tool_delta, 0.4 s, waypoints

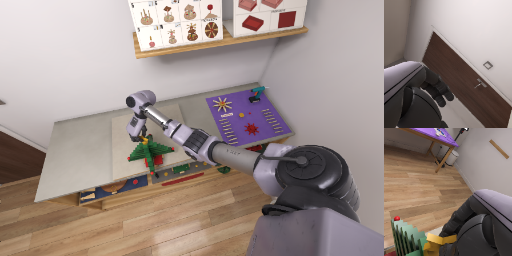R -257 695 376, 0 100 0, -61 0 -79, 4, tips 11 36 124, 21 53 125, 5 56 125, -12 43 56, -28 40 51. L -422 549 -168, -63 72 27, 57 67 -47, 42, tips 15 -18 124, 23 -76 125, 5 -75 125, -13 -76 122, -34 -76 109. Base. Head -60 58. Camera 994, 0 84 54, 100 0 0

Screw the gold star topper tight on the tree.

R499500500500500537496t511542477i498479489m500479487r500500500l500499500 L500500500500500500499t500500500i500500500m500501500r500500500l500500500 B500500500
